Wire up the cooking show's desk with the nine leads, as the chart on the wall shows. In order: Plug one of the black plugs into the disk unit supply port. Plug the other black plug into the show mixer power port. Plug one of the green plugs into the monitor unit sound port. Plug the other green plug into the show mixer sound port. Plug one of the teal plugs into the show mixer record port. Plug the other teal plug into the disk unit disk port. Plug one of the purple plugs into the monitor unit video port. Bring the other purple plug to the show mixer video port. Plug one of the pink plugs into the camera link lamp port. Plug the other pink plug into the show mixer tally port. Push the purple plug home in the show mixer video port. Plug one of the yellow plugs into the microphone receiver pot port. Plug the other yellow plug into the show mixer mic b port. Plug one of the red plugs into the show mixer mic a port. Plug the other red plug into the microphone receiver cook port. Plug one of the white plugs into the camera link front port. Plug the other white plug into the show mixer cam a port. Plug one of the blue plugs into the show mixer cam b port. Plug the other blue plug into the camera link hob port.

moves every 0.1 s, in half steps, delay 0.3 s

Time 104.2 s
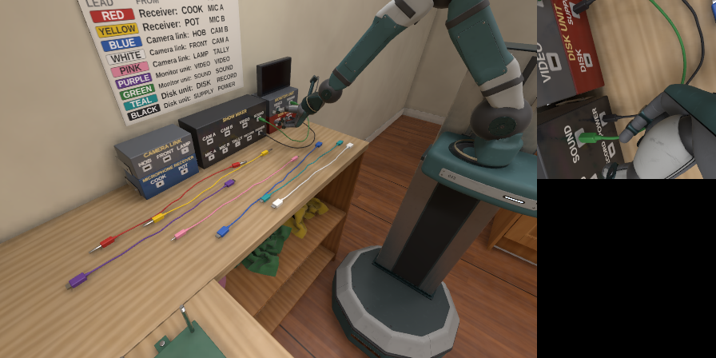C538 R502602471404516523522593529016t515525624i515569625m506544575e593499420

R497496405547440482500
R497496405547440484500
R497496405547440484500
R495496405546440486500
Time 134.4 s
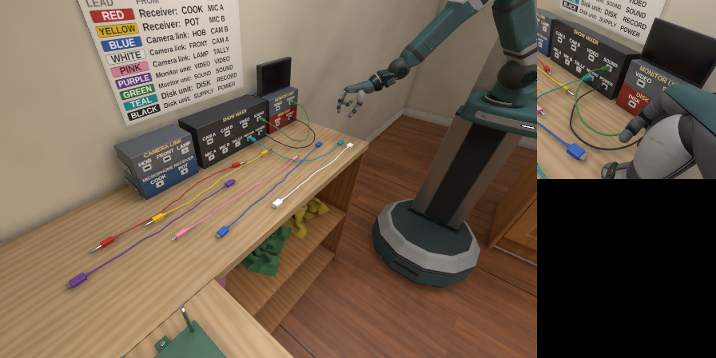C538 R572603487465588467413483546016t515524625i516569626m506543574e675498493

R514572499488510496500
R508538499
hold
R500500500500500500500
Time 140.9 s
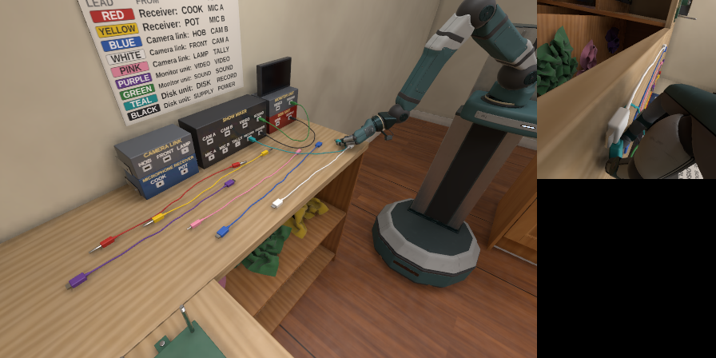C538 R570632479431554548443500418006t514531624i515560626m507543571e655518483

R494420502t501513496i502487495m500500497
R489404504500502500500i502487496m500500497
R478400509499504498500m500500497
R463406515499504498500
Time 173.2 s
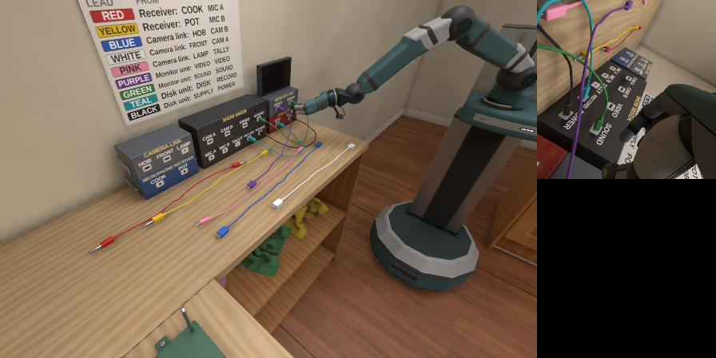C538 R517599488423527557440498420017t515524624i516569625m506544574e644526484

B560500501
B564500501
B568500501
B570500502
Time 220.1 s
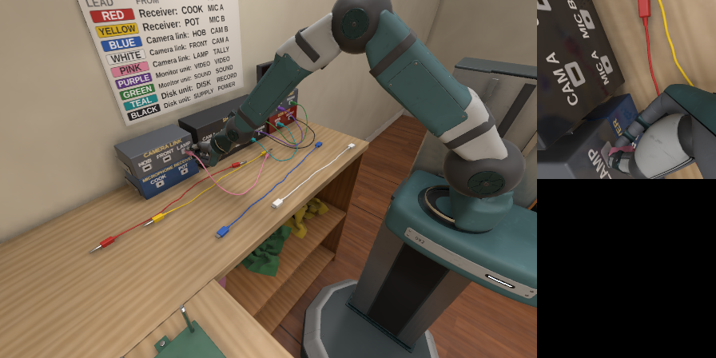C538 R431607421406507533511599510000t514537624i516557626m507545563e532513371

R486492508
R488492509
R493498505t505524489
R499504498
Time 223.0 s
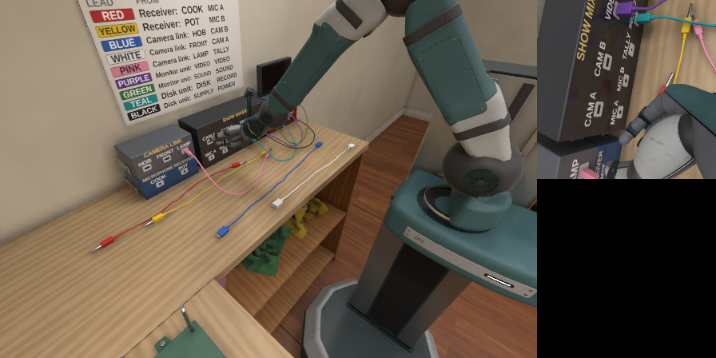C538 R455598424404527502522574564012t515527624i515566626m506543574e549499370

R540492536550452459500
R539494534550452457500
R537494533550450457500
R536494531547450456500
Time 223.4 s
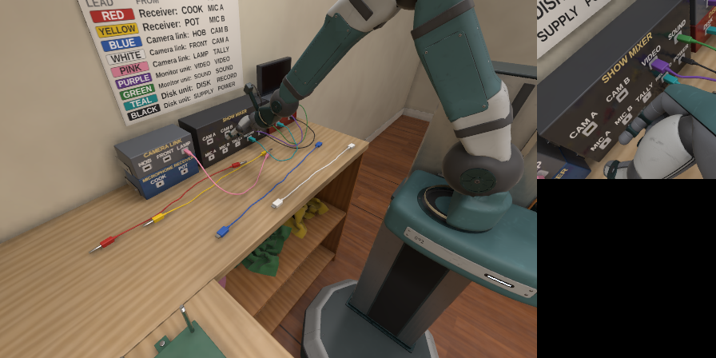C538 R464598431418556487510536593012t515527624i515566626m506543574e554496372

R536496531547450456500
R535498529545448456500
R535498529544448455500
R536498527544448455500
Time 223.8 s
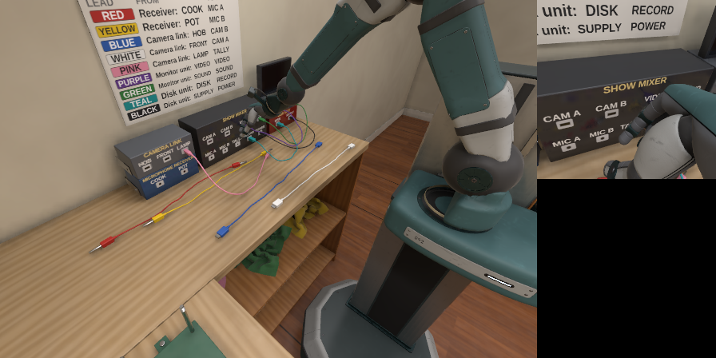C538 R473598438446584488480502598012t515527624i515566626m506543574e558495374

R536498527543446455500
R536500527542446453500
R536514527540446454500
R536534525541446456500
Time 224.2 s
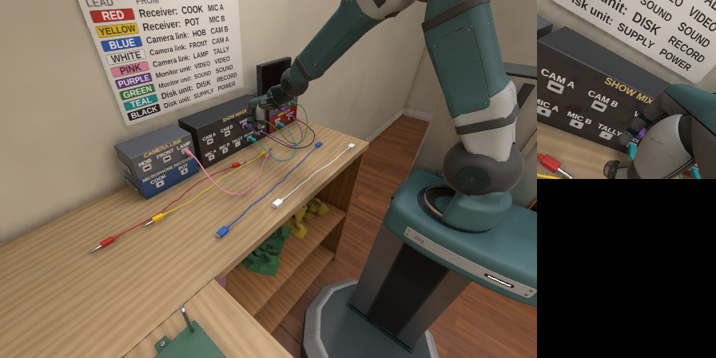C538 R482598445479598504442484580012t515527624i515566626m506543574e560494374

R531570520533456463500
R524604516523468472500
R515606511516478481500
R511582506511486489500
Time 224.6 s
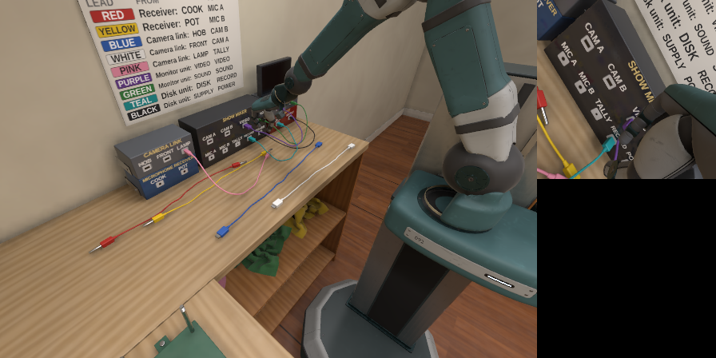C538 R491601451505595531412490546012t515527624i515566626m506543574e561495376

R507544502506492493500
R504516500
hold
hold
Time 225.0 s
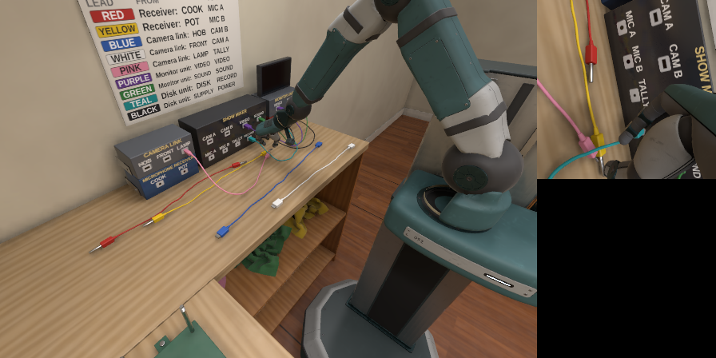C538 R495621454512588545404499528012t515527624i515566626m506543574e554504385

R499468498t500502500i500498500
R496436491t501505499i501493498m500500499
R484422464500494500500t500502500i500498500m500501500
R472438440498490501500t501507498i501493498m500500499
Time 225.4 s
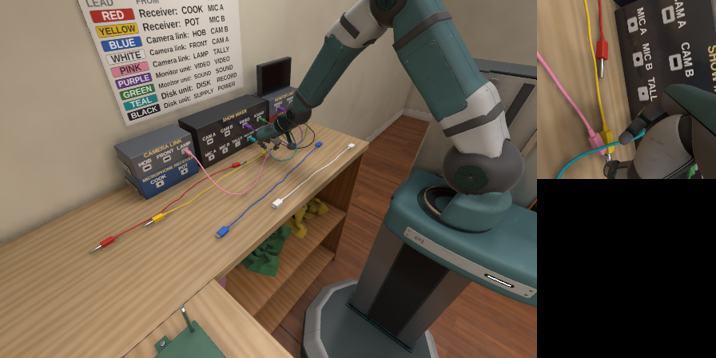C538 R495623454513588546404500526012t515527624i515566626m506543574e553505386

R469498433498488501500t500498501i500502501m500500501
R473560442498490501500t500498501
R482582466
R492568486500498500500
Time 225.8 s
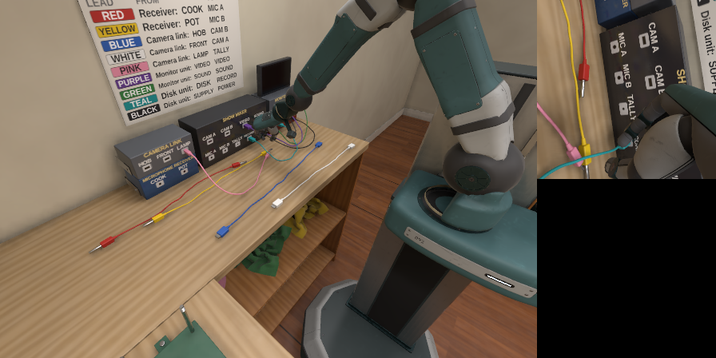C538 R492610447511588546403500522006t515531623i516562625m507544574e558497377

R497536493500498500500
R499512496
hold
hold
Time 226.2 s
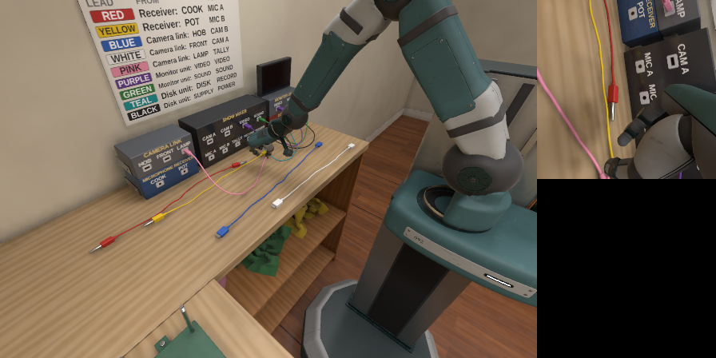C538 R489623440508588546402500518009t515530624i516564626m507543575e551502380

R500514500
R500528500
R500534500
R500532500
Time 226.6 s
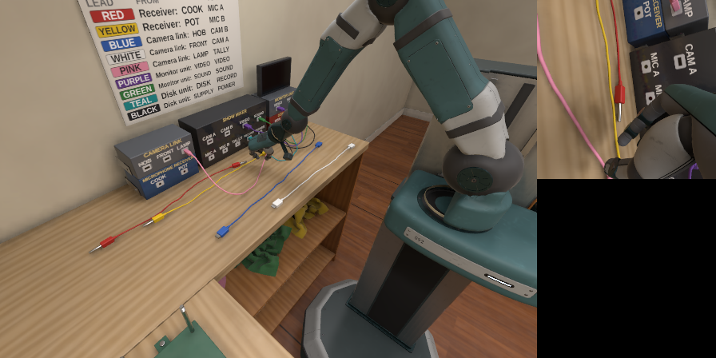C538 R488624439508588546401500517009t515530624i516564626m507543575e550503381

R500520500
hold
Rt500505500i500495500
hold
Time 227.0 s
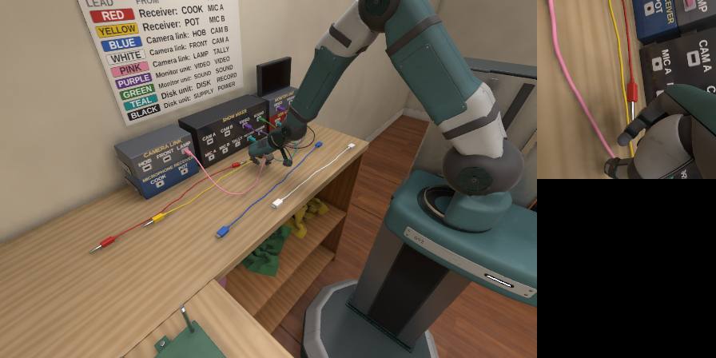C538 R488631439508588546401500517009t515530624i516564626m507543575e547507383

Rt501506500i501494500
Rt500505500i501493500
Rt500505500i501492499
Rt500505500i501490499
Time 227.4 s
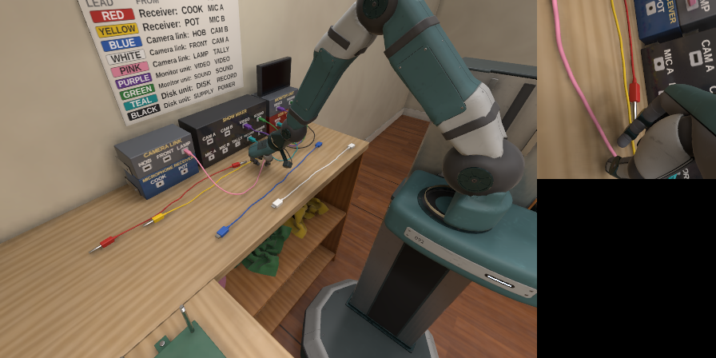C538 R488631439508588547401499517005t515533624i515562626m507543575e546507384

Rt500505500
Rt500505500i501491498
Rt500506500i502491498
hold
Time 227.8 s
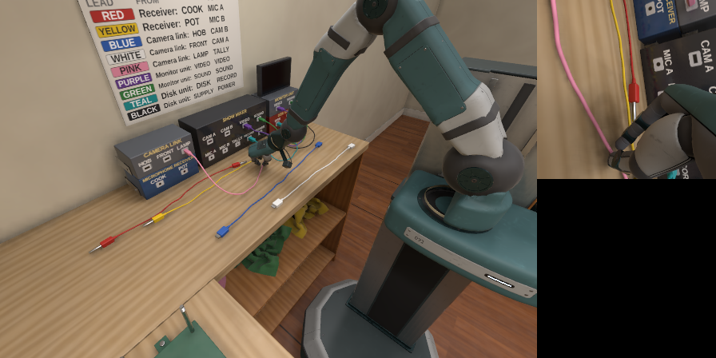C538 R488631439507588547401499517000t515539625i516558627m507543575e546507384

Ri500497499
R501504497t501505498i501493498m500500499
R497498488t501511496i502487495m500500497
R495490476500496500500t502514495i503485494
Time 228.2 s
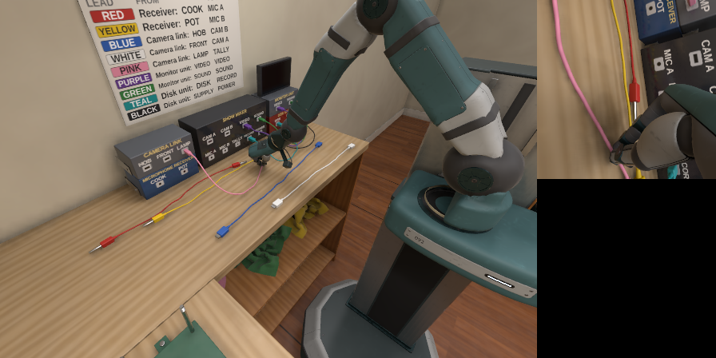C538 R488631439508588547401499517000t515543625i517552626m507543575e546507384

R489490457500492500500m500500497
R487496441499488498500t502513496i501488495m500500497
R483500436500488500500t502514496i500487495m500500497
R483502436500488500500t503514496m500500497
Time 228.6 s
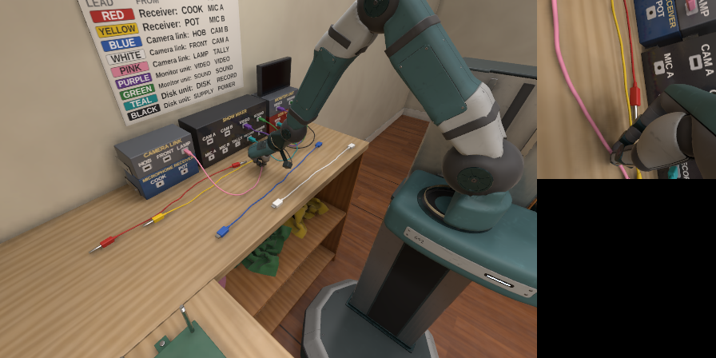C538 R488631437507588546401499516000t513542625i518551625m507544572e547506382

R483502434500486500500t503507497i501493498m500500497
R483502436500486500500t502501499i500499500m500500499
R488502447500490500500t502502499m500500503
R489500461500492500500t502504499m500500504
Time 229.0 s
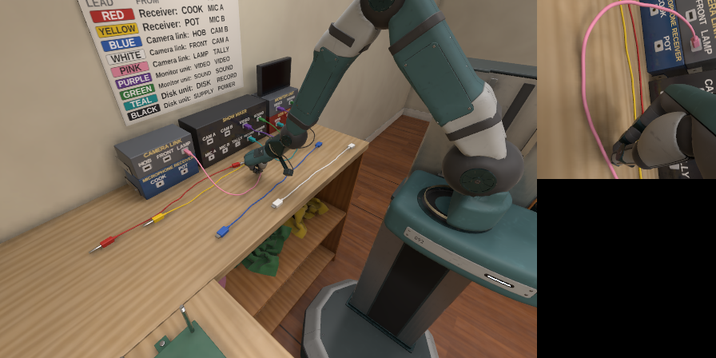C538 R485630424503588547400500507000t513542625i517551625m507544568e545504377

R493500477t502505498i500497499m500500504
hold
Ri501498499
hold
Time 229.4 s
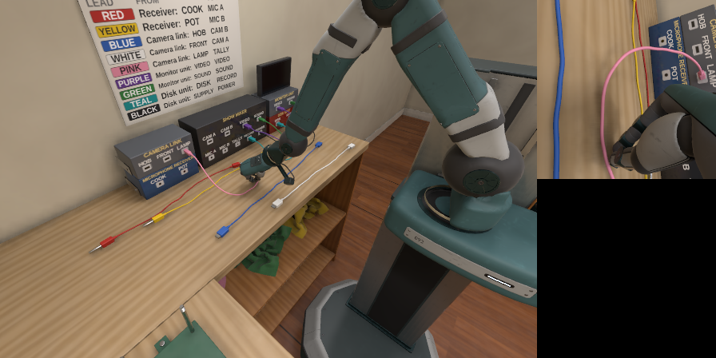C538 R482630413499588547400500499000t513540625i517551626m507543570e544503372

Rt501504499i501500500
Rt501501499i499504501m500500501
Rt501493500i498512502
Rt501486500i498519502m500500502
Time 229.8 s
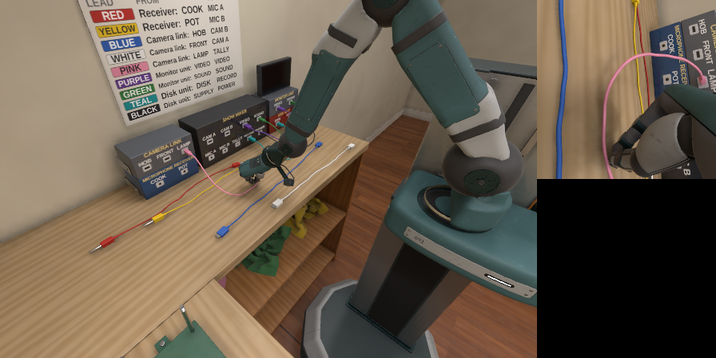C538 R481630412499588547400500498000t513539625i518550625m507543572e544503372

Rt501485500i498521501
hold
hold
Rt500499499i500501498
hold
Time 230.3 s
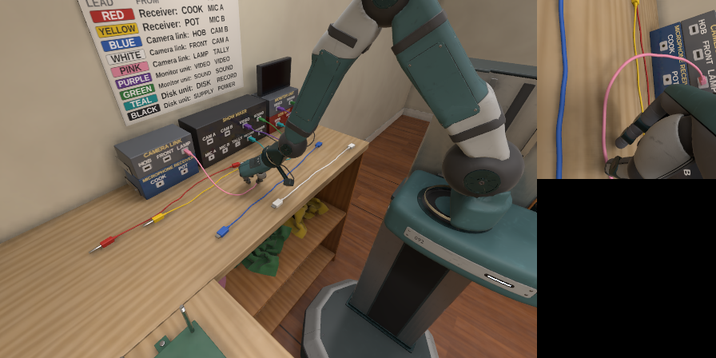C538 R481630412499588547400500498011t514528625i516565628m507543574e544503372

hold
hold
R502490493500500500500
R501476487500498500500
R501458480500496500500
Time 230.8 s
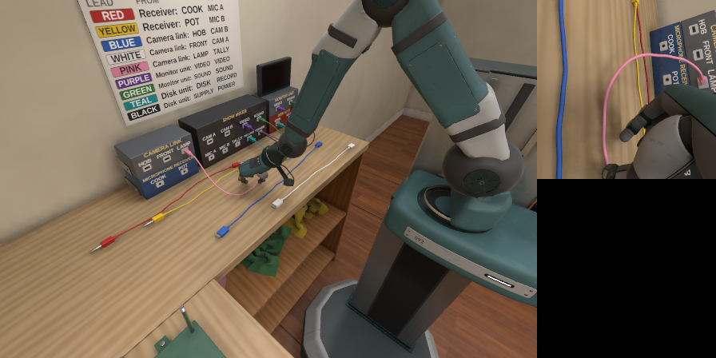C538 R481630412499588547400500498018t515524624i515570625m507543574e544503372

R501446476500496500500
R502440478500496500500
R500438483499496498500
R499446487
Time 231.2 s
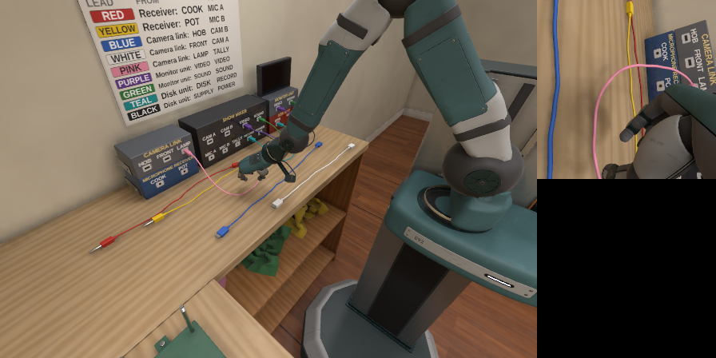C538 R481624409498588547400500496018t515523624i515570625m507543574e547499369

R499458492500498500500
R500476496
R499490498
hold
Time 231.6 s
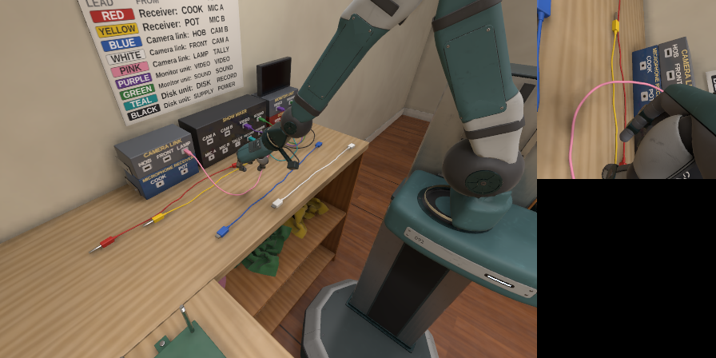C538 R482612405497588547400500494018t515523624i515570625m507543574e556492362

hold
R505492524500506500500t501501501i500498500
R509484550498512501500t501504501i500496500
R515488576498518501500t500504500
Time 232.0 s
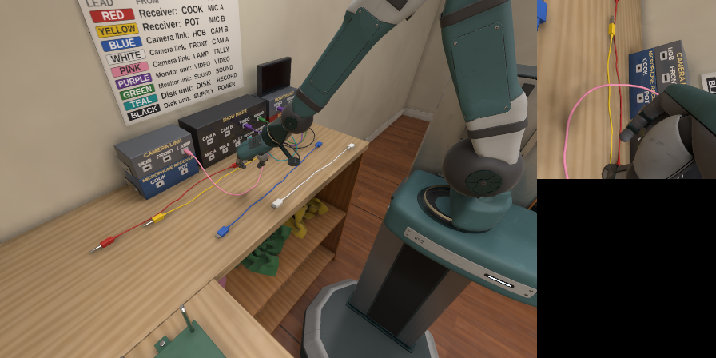C538 R481610405497588547400500493018t515523624i515570625m507543574e558491361

R520496593497522499500t500502500i500498500
R521498603497522499500t500504499i500496499m500500499
R522500605500522500500t500503500i500498500m499500500
R523506603500520500500t500503499i500497499
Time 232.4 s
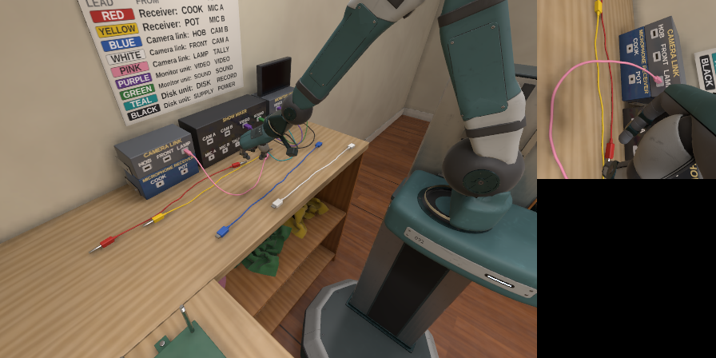C538 R484608417501589546400500503013t515527624i515567625m507543574e559491363

R522516599498520501500t500499500i500502500m500500501
R518546579500516500500t500502499i500498499m501500500
R513572555500510500500t500506499i500494499m500500497
R508572531t501509498i501491498
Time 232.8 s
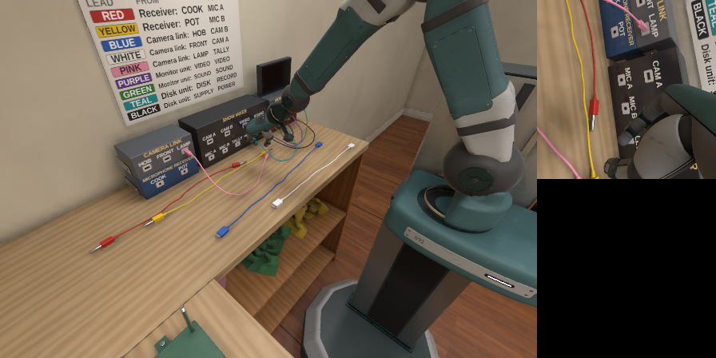C538 R488608438509590544402500519008t515530624i516564625m506543574e558494372

R506556515503502501500m500500497
R504530505t499497501i499504501m500500503
R503510501t499492502i499508502m500500502
R500502500500500500500t499493502m500500502
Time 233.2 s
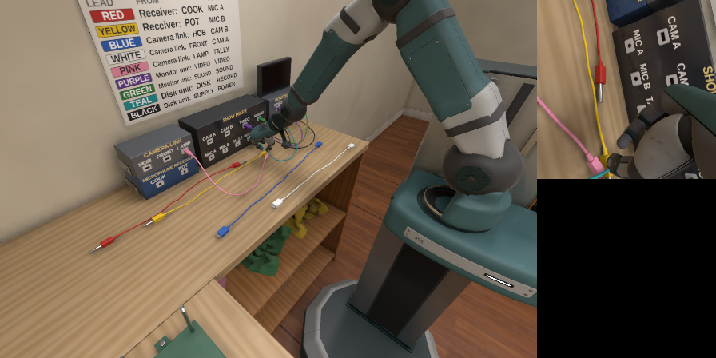C538 R490622448512590542403500526000t516536622i516558623m506543571e552503383

R500500500m500500501
R500502500
R500514500
R500528500
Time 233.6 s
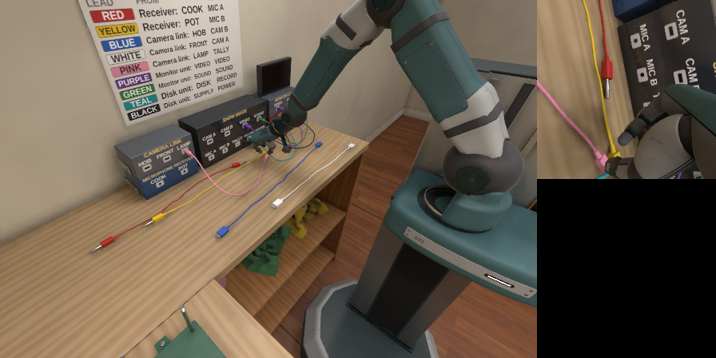C538 R491624449511590543403500526008t515530624i516564625m506543573e551505385

R500534500
R499532498
R499518498
hold
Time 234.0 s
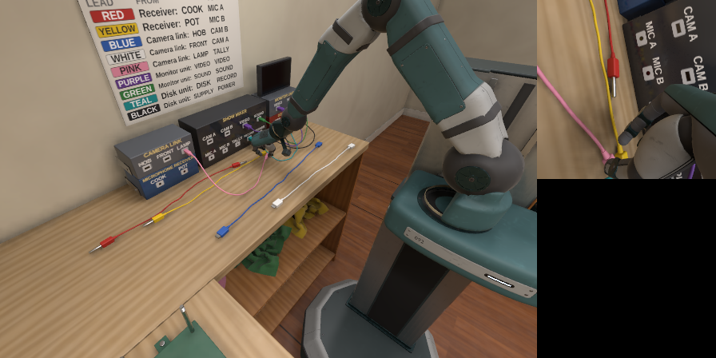C538 R491628449511590543403500526009t515530624i516565625m506543574e549507386

R500504500t501505500i500497500
hold
Rt501506500i500496500
Rt501505500i500496500
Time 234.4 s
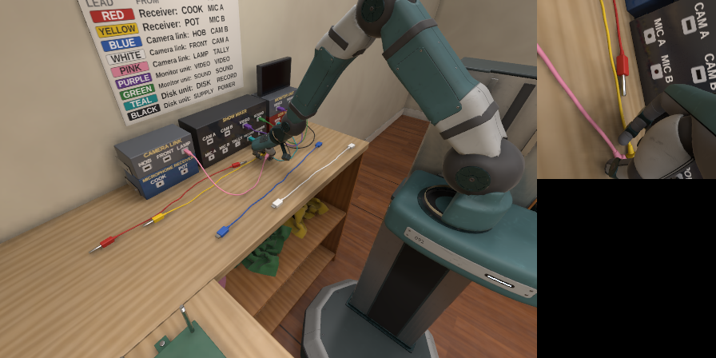C538 R491631449511590543403500526009t514530624i516565625m506543574e548509388

Rt501505500i500495500
Rt501506500i501495500
Rt501506500i501494500
Rt501506500i501493500
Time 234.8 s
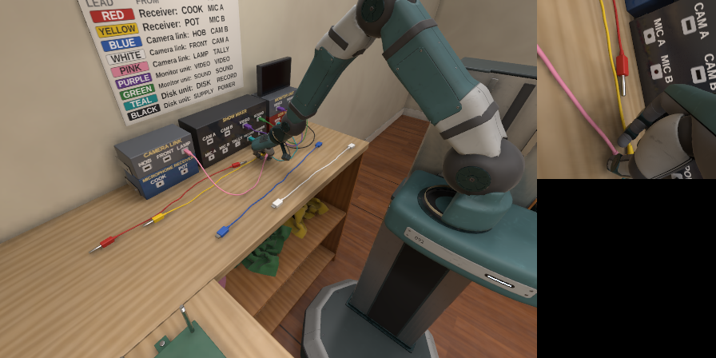C538 R491631449511590543403500526002t514535625i515562626m506543574e548509388

Ri501492499
Rt500502499i501492499
Rt501506498i502490497m500500499
Rt501511496i503486495m500500497
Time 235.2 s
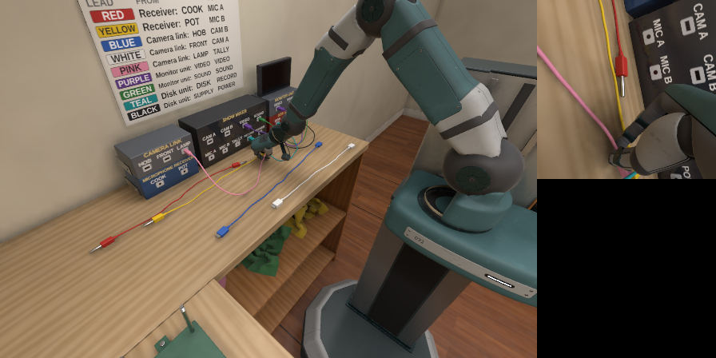C538 R490631449511590543403499526000t515541625i515559627m506543574e548509387

Rt501513496i503485495
Rt500509498i501489497m500500497
Rm500500497
Ri502489496m500500497
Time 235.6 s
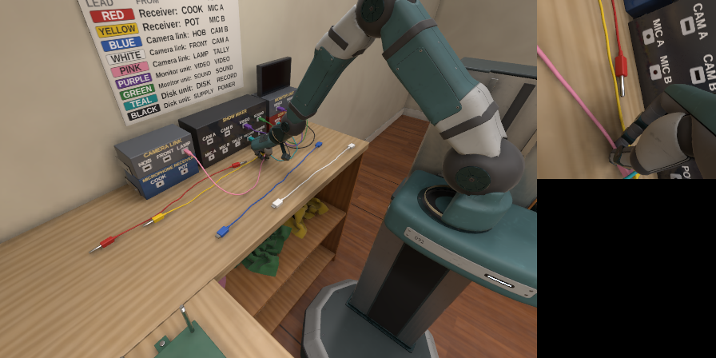C538 R490631449511590543403499526000t515542625i516557627m506543572e548509387

Ri502488496m500500497
R501504497
R499502487499498498500
R496498474499496498500
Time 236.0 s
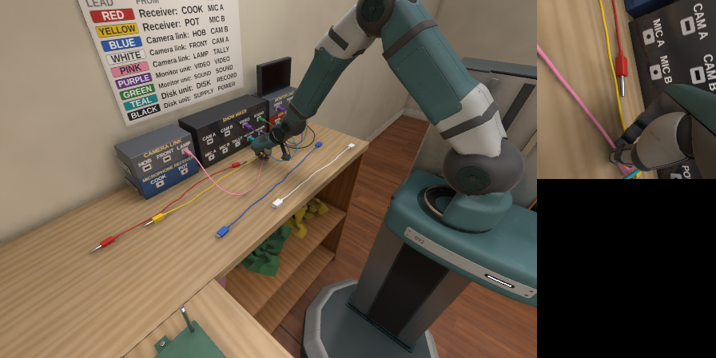C538 R490631449511590543403499526000t515542625i516557627m506543568e548509387

R491498456499492498500
R487498445500490500500t501509497m500501500
R485500439500490500500t501508497i502490497m500501499
R484500438500490500500
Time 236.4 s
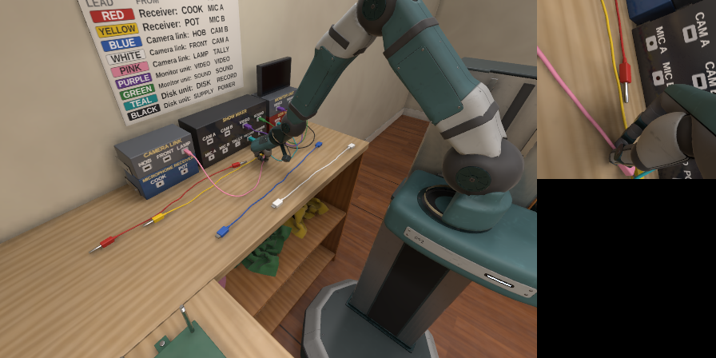C538 R490631445510590543403500524000t515542625i516557627m506543567e548508386

R484500438500488500500t500507498i501491498
R485500439500488500500
R487502451500490500500m500500501
R490502463497494499500t501505499
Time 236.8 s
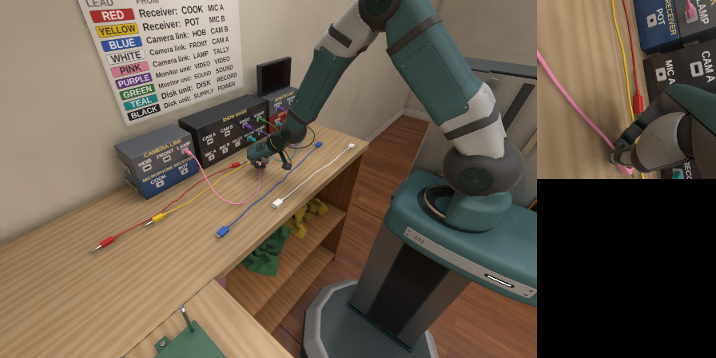C538 R487631432507590544401500516000t515542625i516556627m506544566e546506381

R494502479
R497500493500498500500t502508498i501493498
Rt502509497i501492497m500500499
Rt503511497i502490497m500500498
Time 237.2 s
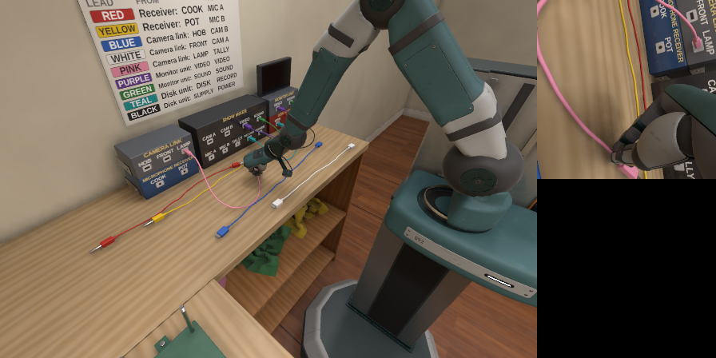C538 R484631423504590544400500509000t514543625i516553626m506544567e545504377

Rt503511496i502489496m500500497
hold
Rt503513496i502487495m500501498
Rt503514496i502486495
